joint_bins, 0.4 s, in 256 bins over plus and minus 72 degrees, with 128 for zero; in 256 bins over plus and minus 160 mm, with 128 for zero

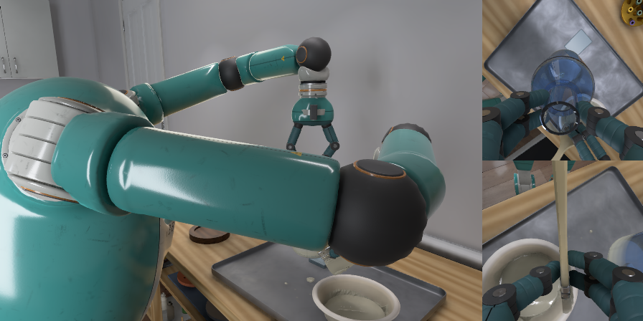R joints 83 50 -59 86 109 -92 -32, 455 -101 144, -36 31 -88, 13 95 28, 1, tips 0 -8 145, 12 10 146, -12 10 146. L joints 116 46 -77 91 -73 93 51, 470 43 280, 0 0 -100, 94 -35 0, 26, tips 0 22 146, 12 -21 146, -12 -22 146. Torso joints 457. Base. Camera 160 -648 447, 21 96 -21, 98 -22 -3

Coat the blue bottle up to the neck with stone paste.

129 132 124 170 90 148 146 0 128 128 128 128 128 128 128 128 128 128 128 128 128 128 128 128 23 128 128 128 128 128 128 128 128 128 128 128 128 128
